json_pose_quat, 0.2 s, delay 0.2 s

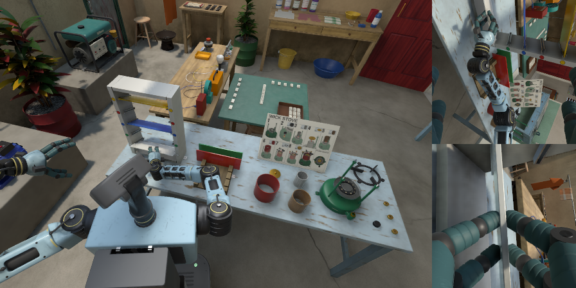R 622 126 99, 92 29 -26, 32 -16 94, 0, tips 18 -9 130, 19 6 130, -19 7 130, -19 -9 130. L 290 334 437, 65 -53 -55, 48 -28 83, 112, tips 19 66 131, 19 -66 131, -19 -66 131, -19 66 131. Base. Camera -252 -185 1098, 68 -5 -73, -4 -100 3
{"right": {"position": [0.622, 0.126, 0.099], "rotation": [0.294, 0.545, 0.577, 0.532], "gripper": 0.000, "thumb": [0.018, -0.009, 0.130], "index": [0.019, 0.006, 0.130], "middle": [-0.019, 0.007, 0.130], "ring": [-0.019, -0.009, 0.130]}, "left": {"position": [0.290, 0.334, 0.437], "rotation": [0.438, 0.776, 0.413, 0.187], "gripper": 0.112, "thumb": [0.019, 0.066, 0.131], "index": [0.019, -0.066, 0.131], "middle": [-0.019, -0.066, 0.131], "ring": [-0.019, 0.066, 0.131]}, "base": [0.000, 0.000, 0.000]}

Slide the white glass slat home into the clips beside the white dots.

{"right": {"position": [0.665, 0.111, 0.079], "rotation": [0.297, 0.545, 0.576, 0.531], "thumb": [0.018, 0.011, 0.119], "index": [0.019, -0.023, 0.109], "middle": [-0.019, -0.024, 0.109], "ring": [-0.019, 0.022, 0.110]}, "left": {"position": [0.289, 0.333, 0.438]}}
